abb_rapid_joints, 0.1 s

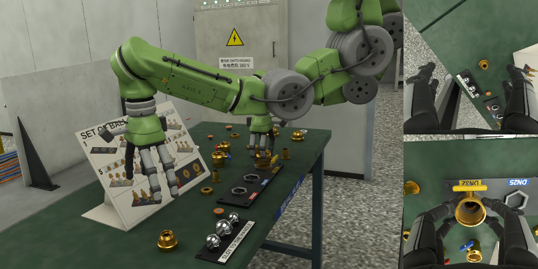R joints -5 -27 40 86 138 122 54, 382 -171 63, 0 0 -100, 1 100 0, 38, tips 19 -28 146, 18 27 146, -18 26 146, -18 -27 146. L joints 35 -15 67 61 118 151 -128, 414 433 214, 0 0 -100, 86 -51 0, 126, tips 18 74 147, 18 -74 147, -18 -74 147, -18 74 147. Torso joints 845. Base. Camera -46 1013 532, 47 -83 -29, -88 -47 -8
T_ROB_R: MoveAbsJ [-5.2,-27.2,39.9,85.7,137.7,122.1,53.5], vmax, fine, tool0;
T_ROB_R: g_MoveTo 38.2;
T_ROB_R: Set_thumb [18.8,-27.5,146.1];
T_ROB_R: Set_index [18.4,26.6,146.1];
T_ROB_R: Set_middle [-18.4,26.4,146.0];
T_ROB_R: Set_ring [-18.4,-27.5,146.2];
T_ROB_L: MoveAbsJ [35.3,-14.6,67.2,61.4,117.6,150.8,-128.3], vmax, fine, tool0;
T_ROB_L: g_MoveTo 126.1;
T_ROB_L: Set_thumb [18.4,74.0,146.6];
T_ROB_L: Set_index [18.4,-74.1,146.5];
T_ROB_L: Set_middle [-18.4,-74.1,146.5];
T_ROB_L: Set_ring [-18.4,74.1,146.5];
Set_torso [845.3];
Set_base [0.0,0.0,0.0];

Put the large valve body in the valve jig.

T_ROB_R: MoveAbsJ [-5.2,-26.9,39.2,85.4,138.2,121.2,54.1], vmax, fine, tool0;
T_ROB_R: g_MoveTo 23.5;
T_ROB_R: Set_thumb [18.4,-14.9,142.7];
T_ROB_R: Set_index [18.4,7.7,140.1];
T_ROB_R: Set_middle [-18.4,7.5,140.1];
T_ROB_R: Set_ring [-18.4,-8.1,140.2];
Set_base [0.1,0.0,0.0];
